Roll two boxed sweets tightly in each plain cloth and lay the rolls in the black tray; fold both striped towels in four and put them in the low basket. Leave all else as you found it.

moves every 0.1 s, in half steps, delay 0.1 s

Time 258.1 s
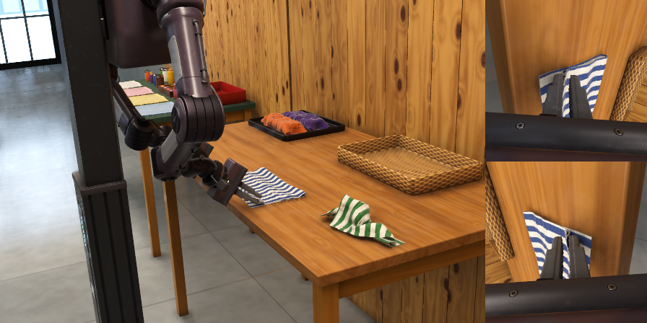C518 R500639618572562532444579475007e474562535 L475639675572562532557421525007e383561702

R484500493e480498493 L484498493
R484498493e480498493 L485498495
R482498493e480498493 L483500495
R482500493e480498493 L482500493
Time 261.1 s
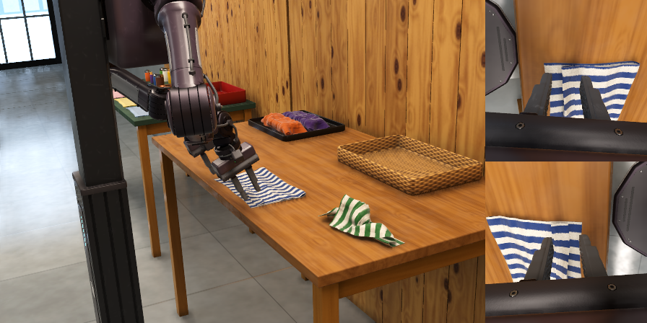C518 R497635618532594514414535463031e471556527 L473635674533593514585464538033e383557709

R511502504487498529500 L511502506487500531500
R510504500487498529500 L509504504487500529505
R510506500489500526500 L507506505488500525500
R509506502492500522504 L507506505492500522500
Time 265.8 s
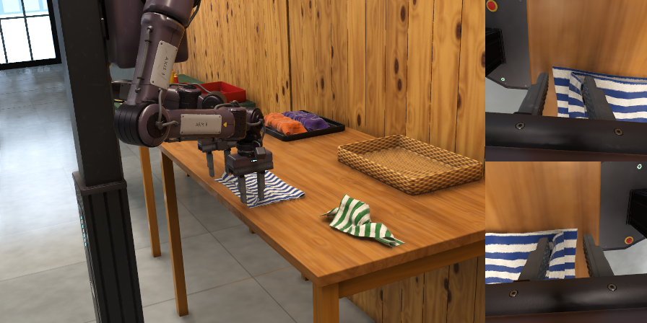C518 R496640617500600500408500460040e443566547 L472640674500600500592500540041e384566680

R505500503500500500494 L507500503500500500494
R505500503 L505500503
R507500503500500500494 L505500503500500500494
R506500501 L504500501
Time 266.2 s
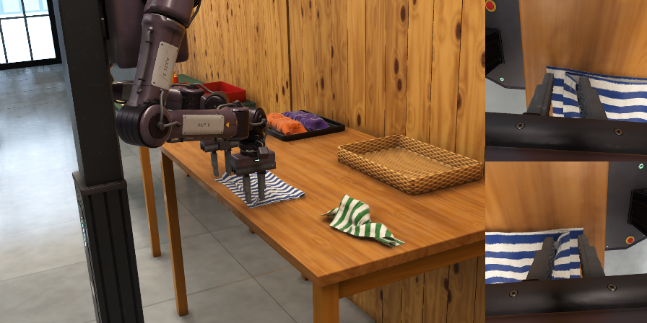C518 R498640618500600500409500460022e444567549 L474640675500600500592500540023e385566679

R504500501500500500494 L504500501500500500494
hold
R498500500500500498494 L498500500500500500494
hold
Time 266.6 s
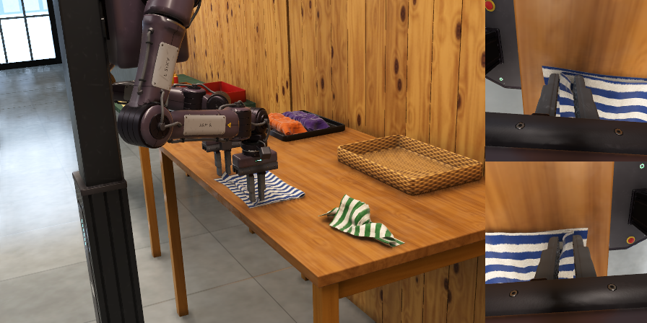C518 R499640618500600500409500460010e444567550 L475640675500600500592500540011e386567678

R500498498500500500497 L498500498500500500496
hold
R498500500500500500497 L500498500500500500497
hold
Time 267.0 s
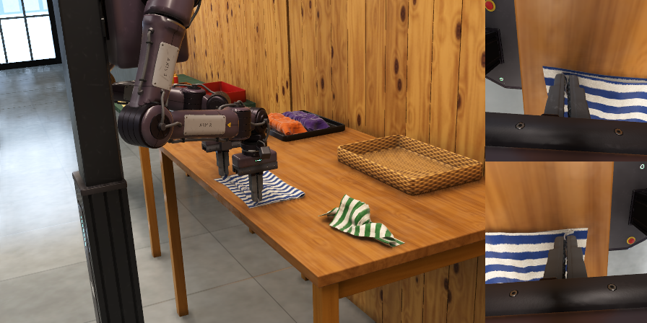C518 R499640618500600500409500460002e444567549 L475640675500600499592500540002e386567678

hold
R498498498500500500504
hold
L498500498500500500504
L496500499
L496500499
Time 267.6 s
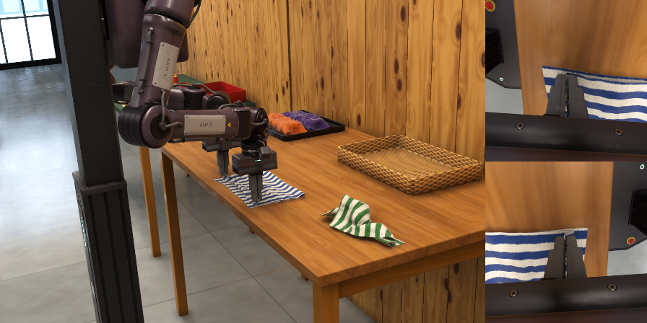C518 R499640618500600500409500459002e444567549 L475640675500600499592500540002e386567678

hold
hold
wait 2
R500496498504500491500 L498496498504498491500
R498492498507500484500 L496492499507498484500
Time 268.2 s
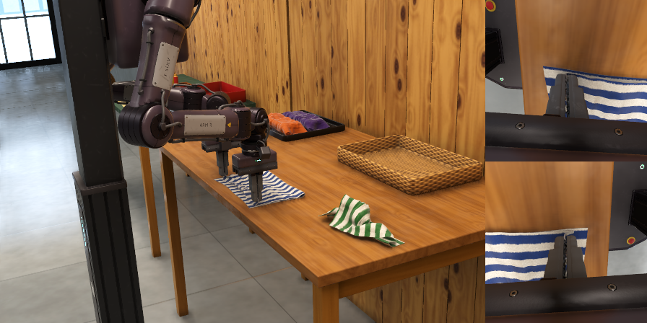C518 R499640618500600500409500459002e444567549 L474640675500600499592501540002e386567678

R493490497509500482500 L495490497509500480500
R496490499511500480500 L497490496508502478500
R496492501510500478500 L495492497510500476500e490474581
R496494501510500476500 L495494497510500476500e503474585
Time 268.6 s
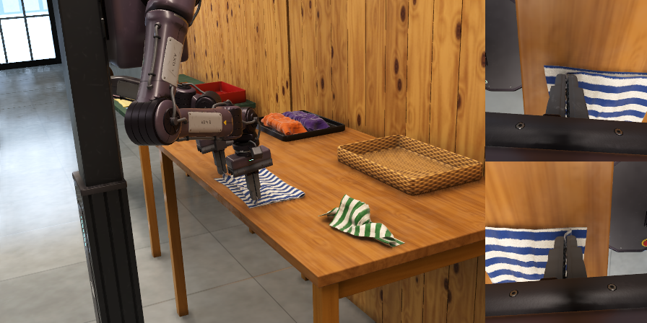C518 R499639618511599505409512460002e452563536 L474639675511599505591487540002e381563693

R495496497512500475500 L495496497510500476500
R493500495512500475500 L494500499509500474500
R491502496511500474500 L491502498511500472500
R491502494513500469500 L489500498513500471500
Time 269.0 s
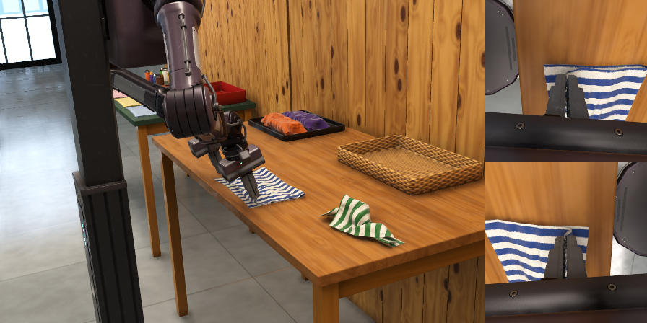C518 R498638618529595513413532462002e473556527 L473638674529595512587468538002e384557710

R491502494513500469500 L489500498513500471500e509502502
R491500496511500472500 L489500498513500473500
R491500498509502474500 L491500498512500475500
R493500497508502478500 L493500497510498478500
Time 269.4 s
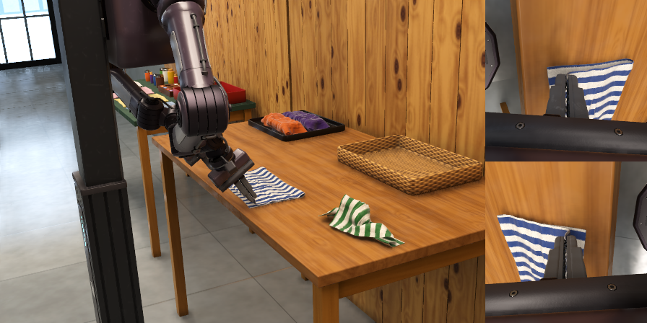C518 R497638617551583523424556466002e476558529 L471638674551583522576445533002e385557712

L496500499506498487500
R498500498501500496500
hold
R500500500
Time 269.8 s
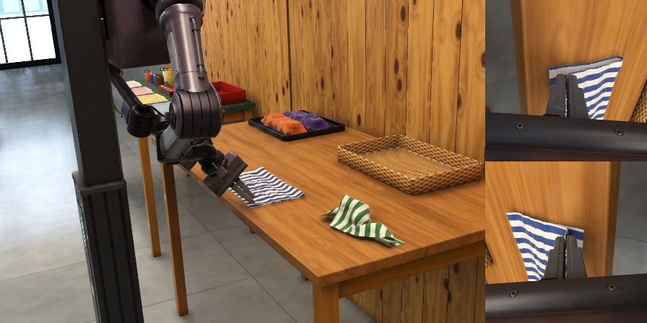C518 R496638617559577526430564469002e473559531 L470638673559576526570436531002e384558709

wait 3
L500500500
hold
hold
L500498500
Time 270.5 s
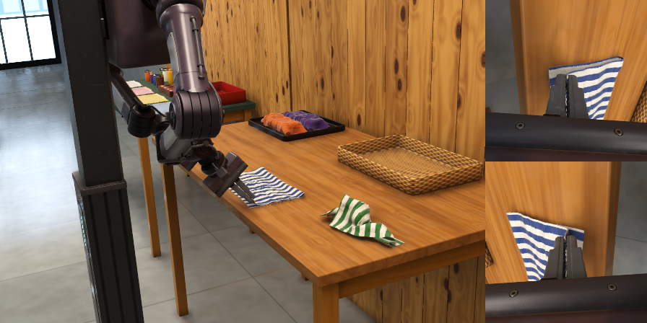C518 R496638617559577526430564469002e473559531 L471638673559577526570436531002e384558709

hold
R498500498502500498500 L498500500502500498500
R500500498505500493500 L498500502504500491500
R500500498506500487500 L496500501506500487500
R497500496507500484500 L496500501505500485500
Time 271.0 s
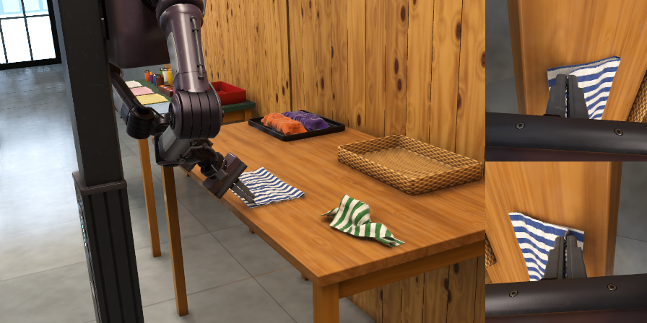C518 R496638616562574527432568470002e473559531 L471638674562574527567432530002e384558709

R497500496507500484500 L496500503507500484500
R500502498505500485500 L496502503508500486500
R500502500504500487500 L498502500506500487500
R500502500504500489500 L500502500504500489500
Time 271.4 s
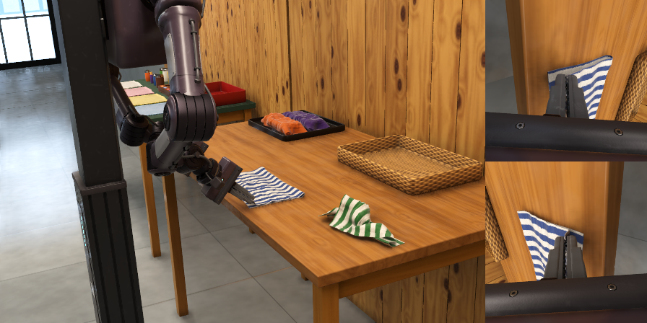C518 R496639616570565531441576474002e470561532 L470638674570565531560424526002e384559706

R500504500504500491500e485504505 L500504500502500491500
R502504500503500493500 L500506502503500493500
R502504500503500493500e484504503 L502506502503500493500
R502506500503500493500 L502504502503500493500
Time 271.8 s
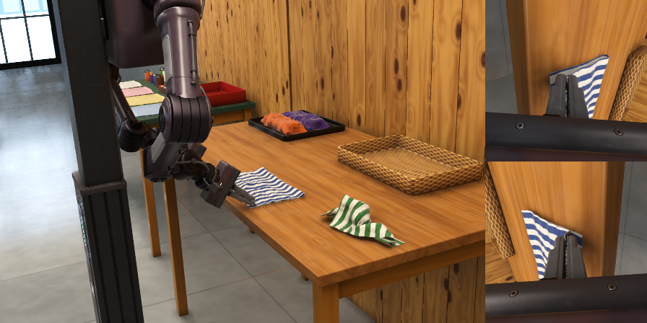C518 R496639616573560532445580476002e467562534 L470640674574560532555420524002e384560704

R500504500 L500502500503500495500
L500502500
R500502500500500500500
hold
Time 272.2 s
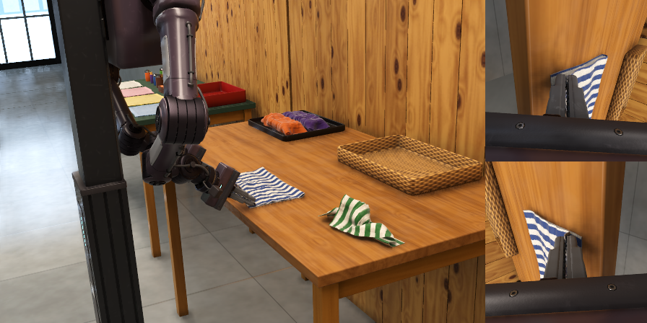C518 R497640616575557533448582477002e466562534 L471640674575557533552418523002e384561703

hold
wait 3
R498502498500500498500 L496500499500500498500
R495502497502500498500e484500501 L493500497501500496500
R491504496502500498500e478498500 L491502496503500495500
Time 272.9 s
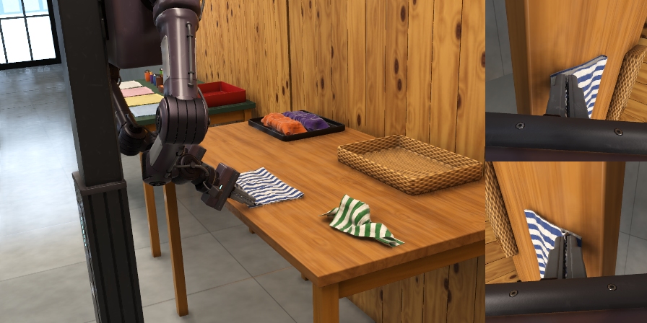C518 R497640616576556533448583477002e465563535 L471640674575557533552418523002e384561703

R489504496501500496500e478500502 L491502496501500496500
R493502497501500496500e480502502 L493502497501500496500
R493502497501500496500e482500501 L493502497501500496500
Re488500500
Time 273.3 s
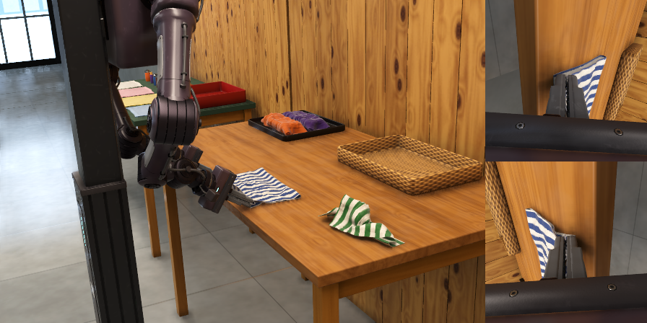C518 R495641616577554534451584478002e461563535 L469641674577554533549416522002e384561701

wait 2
L498502500
hold
L498500500500500502500
R500498500499500504500 L500498498501500504500
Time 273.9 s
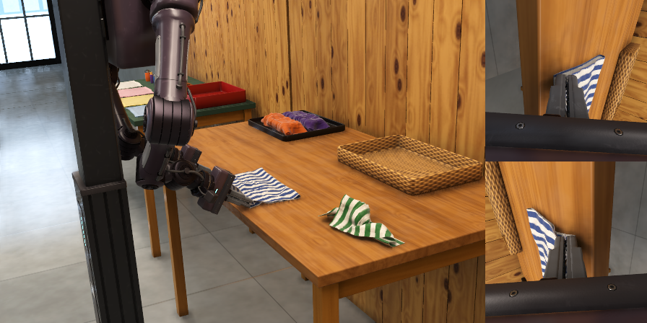C518 R495641615578552534452585479002e459563535 L469641673578553534548415522002e384562701

R500494500497500507500 L502494498499500506500
R500490502497500507500 L504490499497500507500
R503488504497500507500 L504488499495500507500
R507484503496500511500 L506482501496500509500
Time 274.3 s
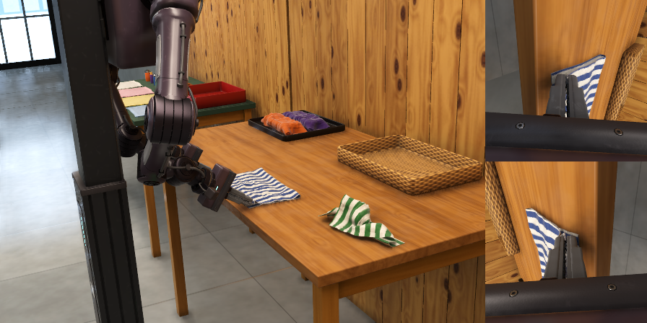C518 R495640615576555534449583478002e460562533 L469640673576556533551417522002e383561702

R509478502494500513500 L509478504494500513500
R509474504494500513500 L513474504495500515500
R511472506492500514500 L513472506494500513500
R511474506493500516500 L513474506494500513500
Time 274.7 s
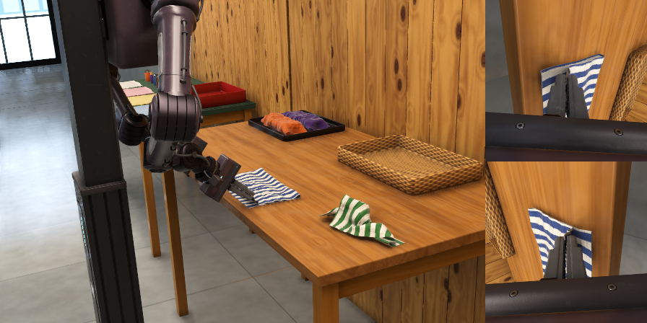C518 R496635616570564531441577474002e463560530 L471635674570564531559424526002e383559706

R509480502496500511500 L509480504494500511500
R504490501499500504500
hold
R498498500500500500500 L498500498
